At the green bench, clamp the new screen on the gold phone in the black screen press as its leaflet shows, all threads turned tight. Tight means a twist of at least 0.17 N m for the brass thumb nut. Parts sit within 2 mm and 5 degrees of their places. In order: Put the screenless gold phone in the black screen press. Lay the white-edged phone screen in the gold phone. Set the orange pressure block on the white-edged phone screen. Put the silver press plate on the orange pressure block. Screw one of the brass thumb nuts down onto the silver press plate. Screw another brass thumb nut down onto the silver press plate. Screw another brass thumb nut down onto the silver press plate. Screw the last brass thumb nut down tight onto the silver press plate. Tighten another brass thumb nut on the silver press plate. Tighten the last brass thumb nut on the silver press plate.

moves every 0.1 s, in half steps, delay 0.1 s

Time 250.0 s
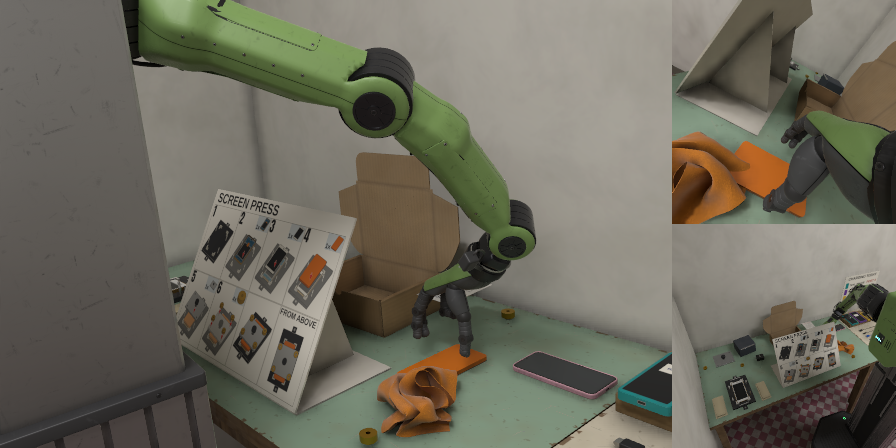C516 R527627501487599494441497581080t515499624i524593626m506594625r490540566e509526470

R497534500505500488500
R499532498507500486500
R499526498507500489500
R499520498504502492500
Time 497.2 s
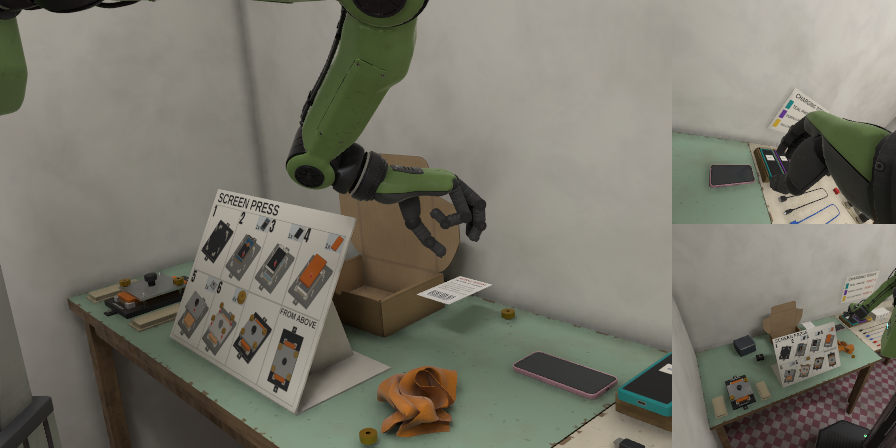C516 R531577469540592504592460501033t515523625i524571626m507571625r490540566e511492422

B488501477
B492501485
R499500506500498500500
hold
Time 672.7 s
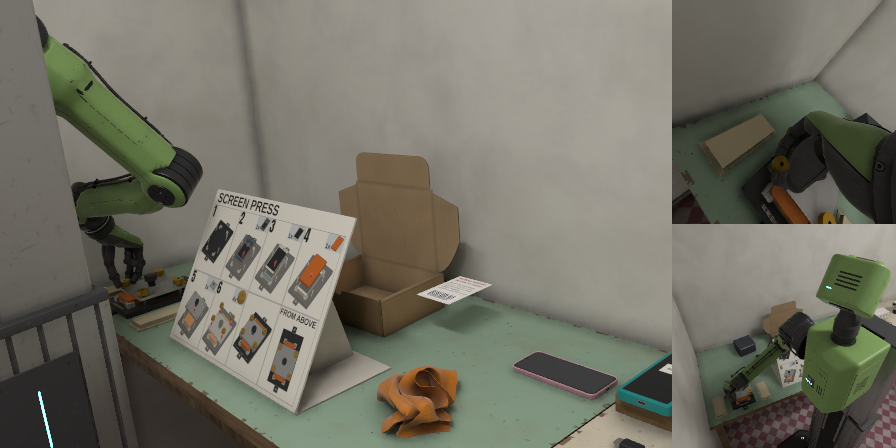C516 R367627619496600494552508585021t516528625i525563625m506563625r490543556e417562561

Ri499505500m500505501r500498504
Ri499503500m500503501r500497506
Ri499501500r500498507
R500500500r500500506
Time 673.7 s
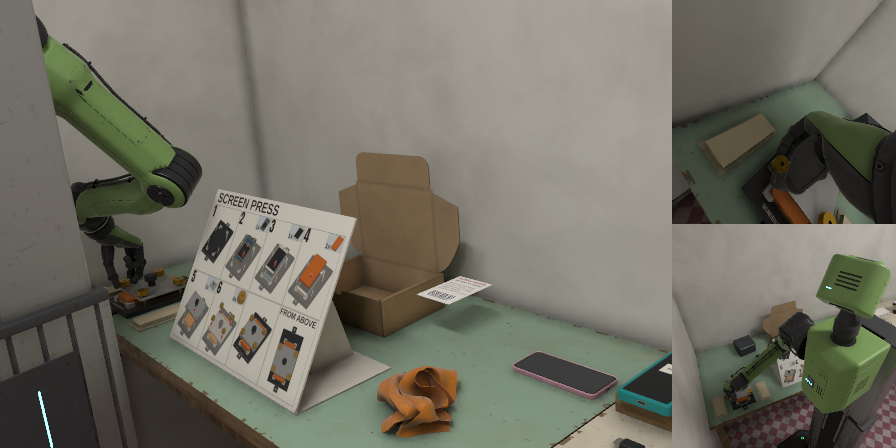C516 R366627619496600493552508585027t516526625i524568625m507568625r490540566e417562561

R499500503498524501500
R497500503498542501500t500505500i500496500m500497501
R496500502497534499500t500506500i500495500m499496500
Rt500506500i499495500m499495500
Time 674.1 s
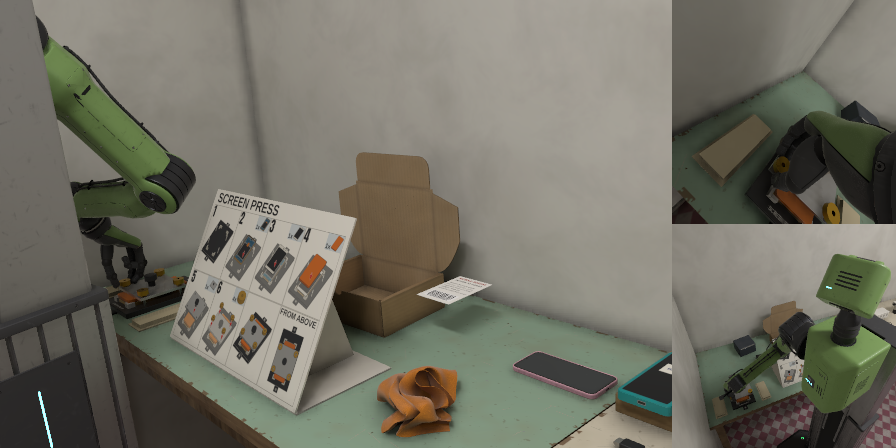C516 R366627619495600494568508573023t515528625i524566626m507566625r490540566e412565561

Rt500500499i499494500m500495500
Ri499493500m500499500
Ri499492499m500501499
Ri499491499
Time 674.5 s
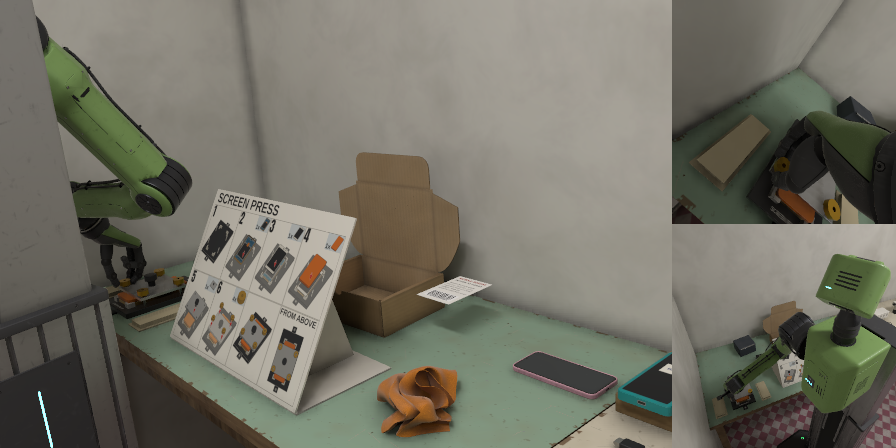C516 R366627620495600494569508572021t515528624i524563627m506564626r490540566e411566562

Rt500500501i499491499
Ri499495499
Rt501511498i498492497m500495499r500500499
Rt502522492i497487494m500490496r500500497
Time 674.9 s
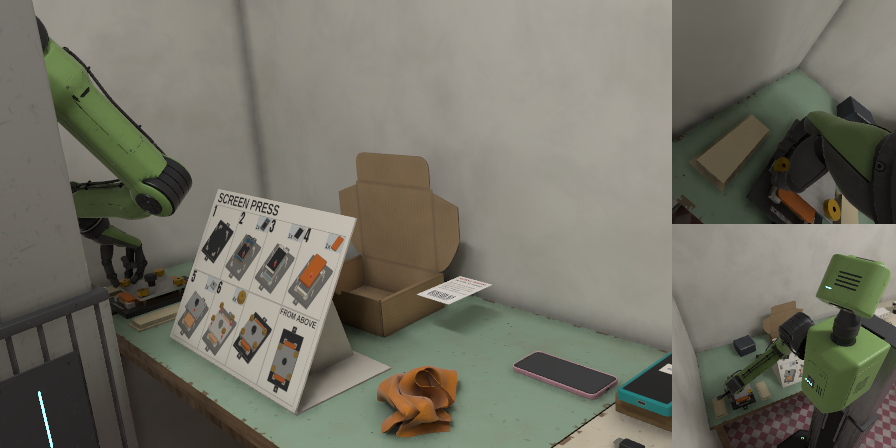C516 R366627620495600494569508572020t515527625i525559627m506566625r490540566e411566562

Rt503529488i496483492m499487495
Rr500500497
Rt502527489i496482493m499487495r500500497
R501500497500502500500
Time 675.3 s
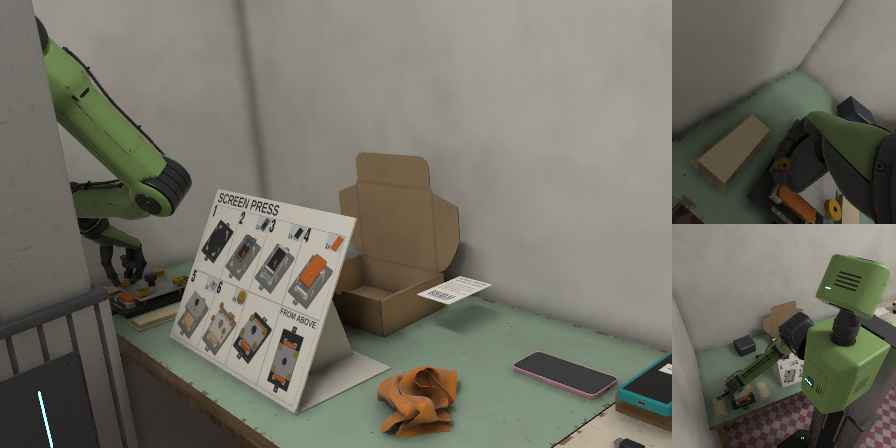C516 R366627620495600494569508572014t516531624i525557625m505563624r490540562e411566562

R502500495500514500500t501527490i496484494r500500497
R504500494500528500500i496489495m500486494
R506500493499536498500r500501497
R506500493498536496500
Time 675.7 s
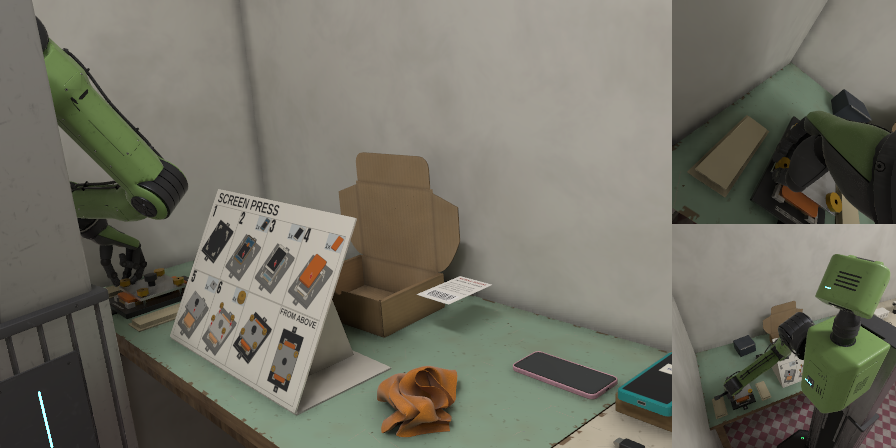C516 R365627620494600495577508563012t515532624i525553625m505564625r490540559e409567562

R507500490498536496500
R506500489500538496500i496490496m500484493r500501499
R507500486500538496500
R507500486499536494500
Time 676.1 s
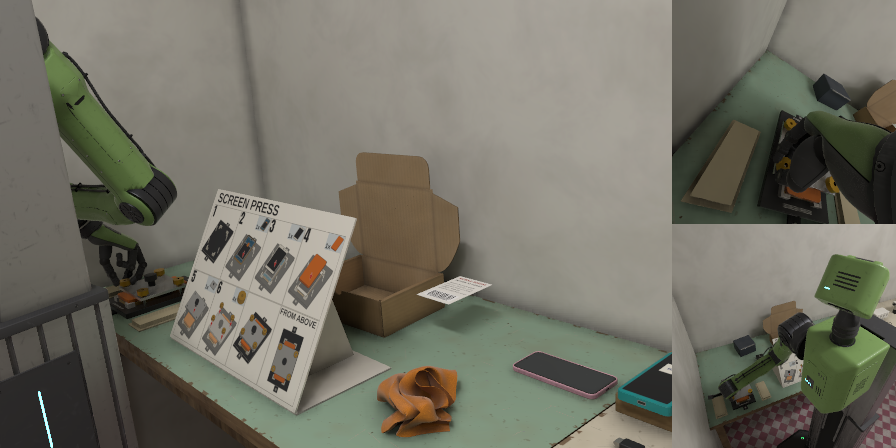C516 R365627620495600497591506542012t511532623i524552624m507566625r490542557e403570564

R508500483498524496500t508525490i497491496m498481492r500501499
R508500483
Rt503526489i497488495m498482493
hold
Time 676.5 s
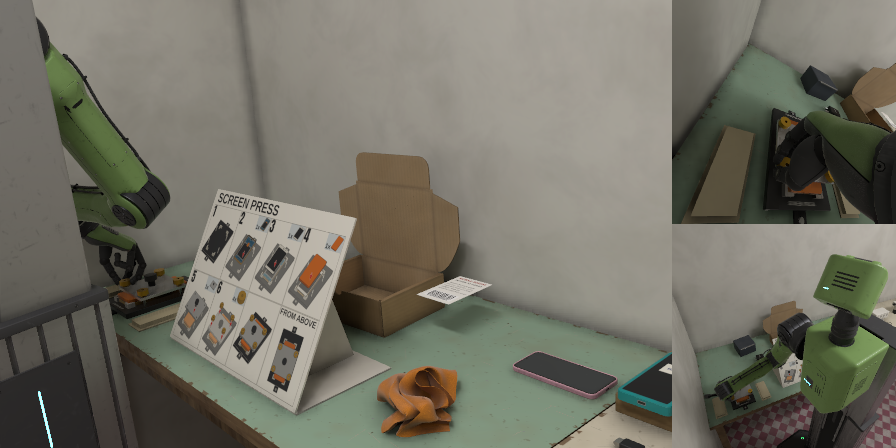C516 R365627621496600498595505530009t517535623i524550624m507566625r490543556e399571565

Rt501519493i497492497m499486496
R506502489t500507498i498499500m499495499
R504502494t499499500i500503501m500500499
R504502494499502498500t498498500i500503500m500502500
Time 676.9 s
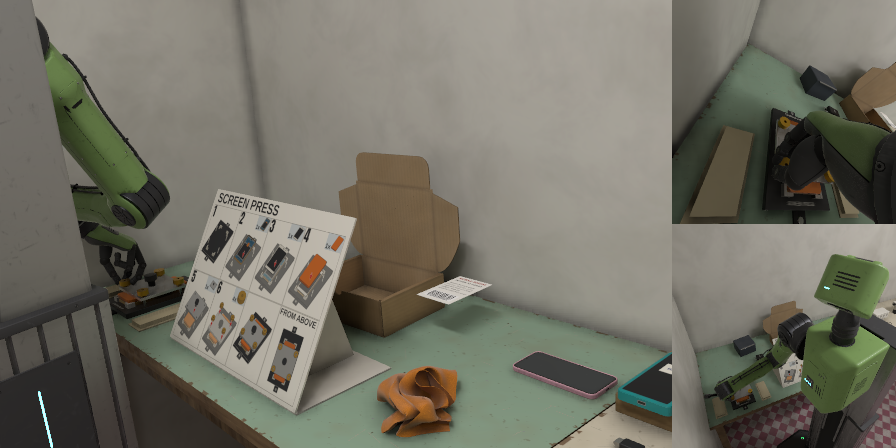C516 R365627620496600498596504529009t518534624i524549624m507566626r490543556e399571565

Rt498497500i500504500m500503500
Rt499496500i501506500m500504500
Rt498493500i499513500m500505499r500498504
Rt499495501i499518501r500499505
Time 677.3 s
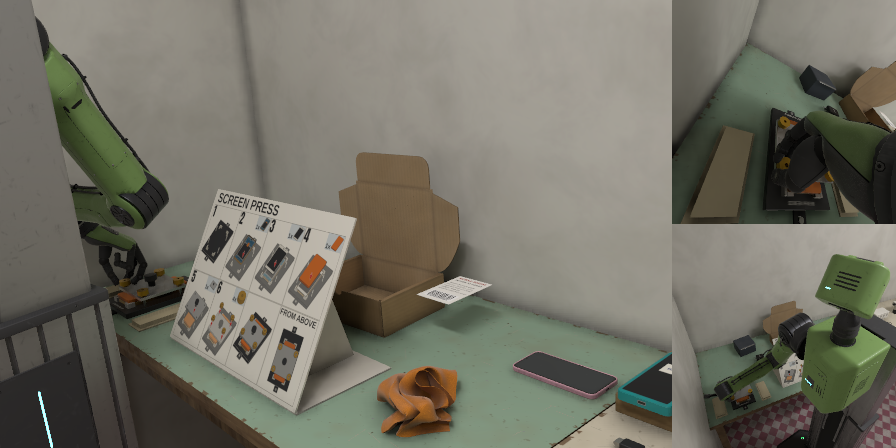C516 R365627620496600498596504529017t517530624i525554624m507570625r490543556e398571565

R502500495500500500500i499516500m499503500r500499505
R499500498500494500500t499499500i499508500r500499506
R500500500498458505500i500500501m500498501r500499505
R502500499497420508500i500497501m500497500
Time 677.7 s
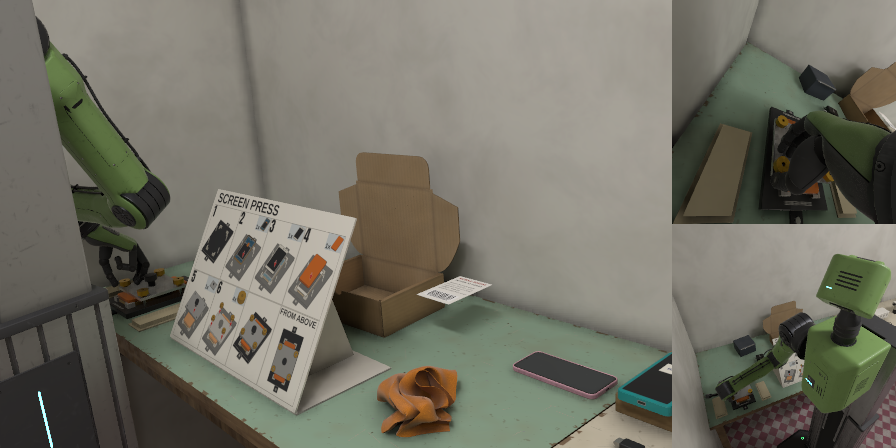C516 R366627619496600497592505538031t515526624i524571625m506573625r490541564e402570564

R504500498499398507500i500497500m500497500r500500502
R499502498500394504500i500498500
R496502500503394501500m500497500
R495500498506392499500
